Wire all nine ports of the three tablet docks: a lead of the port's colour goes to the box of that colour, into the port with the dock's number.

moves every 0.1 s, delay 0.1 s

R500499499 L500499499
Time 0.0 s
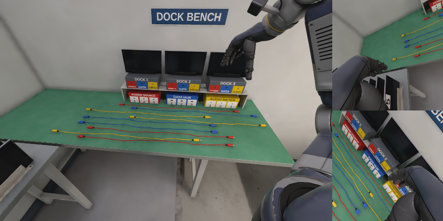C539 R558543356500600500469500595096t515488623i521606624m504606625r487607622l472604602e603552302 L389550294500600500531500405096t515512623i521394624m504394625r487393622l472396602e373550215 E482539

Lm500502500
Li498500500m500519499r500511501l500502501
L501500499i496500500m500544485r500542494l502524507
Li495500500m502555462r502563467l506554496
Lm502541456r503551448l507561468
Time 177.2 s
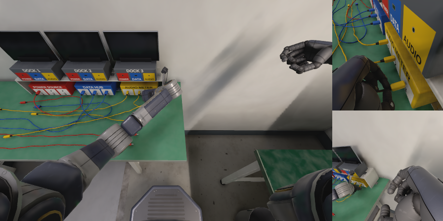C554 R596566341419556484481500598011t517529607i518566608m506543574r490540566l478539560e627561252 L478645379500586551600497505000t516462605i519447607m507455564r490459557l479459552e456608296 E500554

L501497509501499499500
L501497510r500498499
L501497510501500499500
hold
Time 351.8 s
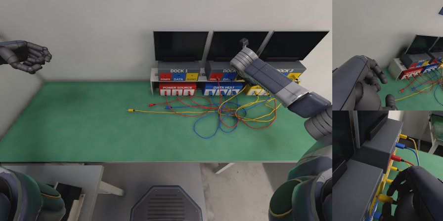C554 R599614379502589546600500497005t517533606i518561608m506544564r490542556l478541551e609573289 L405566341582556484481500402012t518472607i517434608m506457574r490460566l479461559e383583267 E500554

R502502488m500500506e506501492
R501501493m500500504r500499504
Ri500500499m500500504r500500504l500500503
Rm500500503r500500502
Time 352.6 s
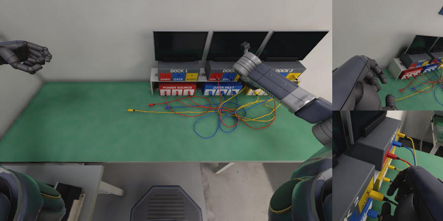C554 R599615376500589546600499500005t518533606i518562608m507544574r490540565l478539559e612573285 L405566341581556484481500402012t518472607i517434608m506457574r490460566l479461559e383584267 E500554

Ri500495500l501500501
R500499499
Rt500502500i501495500
Ri501495500
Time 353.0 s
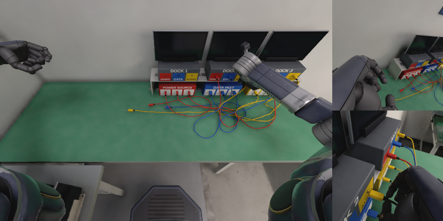C554 R599615376500589545600499500000t518536606i518557608m507544574r490541566l479539560e612573285 L405566341581556484481500402012t518472607i517434608m506457574r490460566l479461559e383584267 E500554

R501499499t500502500i501495500
Rt500501499i500497499
Rt501508495i501492494m500500497r500500498l500500498
Rt502514491i503486490r500500497
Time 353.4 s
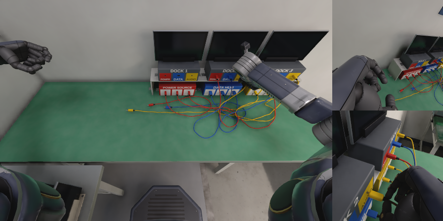C554 R599615376500589546600499500000t517536606i519554608m507544574r490541566l479539560e612573285 L405566341581556484481500402012t518472607i517434608m506457574r490460566l479461559e383584267 E500554

Rt502516491i503485490m500500497l501500497
Rt502515492i503486491m500500497r500500497
Rm500500497r500500497l501500497
Rm500500497
R500499500500501501500t502513493i503488492m500500497r500500497l500500498
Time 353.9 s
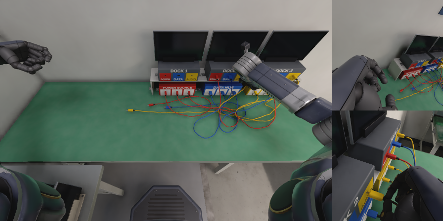C554 R599615376500589546600499500000t517538605i519553607m507544569r490540562l479539556e612573285 L405566341581556484481500402012t518472607i517434608m506457574r490460566l479461559e383584267 E500554

R500500501t501508496i501492495m500500497l500500498
R500500503500502501500i502491495m500500497r500500497l500500498
R499500505500503501500t502510495i502490494m500500497l500501498
R498500507500503502500t502512494i502488493r499501498
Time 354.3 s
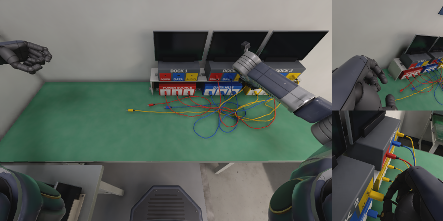C554 R599615376500589545600501498000t517538606i519553607m507544566r491540559l479539553e611573286 L405566341581556484481500402012t518472607i517434608m506457574r490460566l479461559e383584267 E500554

R498500508500502502500t503513493i503487492m500501498l500501499
R497499510501502501500t504515492i503486491l500501499
R497499511501502501500r500501499
R498499511501501501500t504514492l500501499
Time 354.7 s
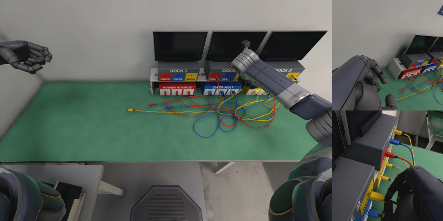C554 R599616378501589545600503493000t516538605i519553607m507545563r490541557l479541552e609574289 L405565342581556484481500402012t518472607i517434608m506457574r490460566l479461559e383584268 E500554

R498500509500501501500r500502499
hold
hold
hold
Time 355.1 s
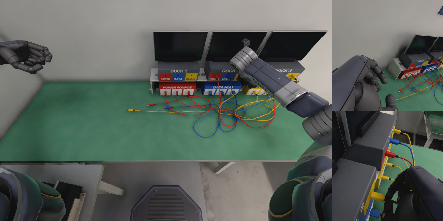C554 R599615379501589545599504491000t516538605i519553607m507545563r490542556l478542551e608574291 L405565342581556484481500402012t518472607i517434608m506457574r490460566l479461559e383584268 E500554

R498500504
R498499498t503509496i502492495m500500502r500499502l500499501
R498497493t502498499i500503499m500499504r500499504l501499503
R498493487t501491501i498511500m499500508r500497507l501497506
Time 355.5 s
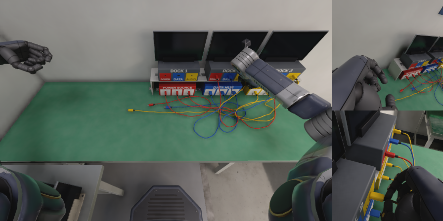C554 R599615377501589545600504491000t517539605i521554608m507545564r490542557l478541551e609574288 L405566341581556484481500402012t518472607i517434608m506457574r490460566l479461559e383583267 E500554

R499485479499497499500t500489502i496512500r500498508l501498507e511492489
R500480474498494498500t500491502m500500506
R501485473497489497500t500497500i499504500m500500502r500500502
R501491474496485496500i500501500m500500502r500500501l500500501
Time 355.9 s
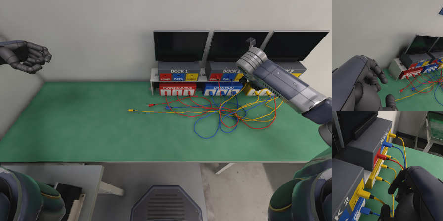C554 R598609368499590544600502498012t517528607i517566608m506544572r490540565l479539559e614572283 L405566341582556484481500402012t518472607i517434608m506457574r490460566l479461559e383584267 E500554

R498495476495483496500i500499500m500500501e516493475
R494497478495483495500e512492480
R486498481495483495500m500499501e508494486
R478500485495483495500e504495494
